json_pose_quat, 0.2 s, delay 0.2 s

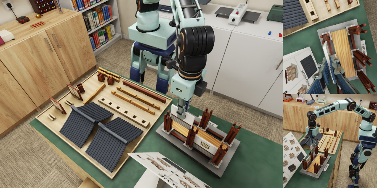R 506 461 195, 0 0 -100, -99 11 0, 5. Base. Camera 879 580 691, -54 -43 -72, -57 82 -6
{"arm": {"position": [0.506, 0.461, 0.195], "rotation": [0.002, -0.666, 0.746, 0.000], "gripper": 0.005}, "base": [0.000, 0.000, 0.000]}

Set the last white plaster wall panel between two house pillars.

{"arm": {"position": [0.506, 0.461, 0.184], "gripper": 0.000}}
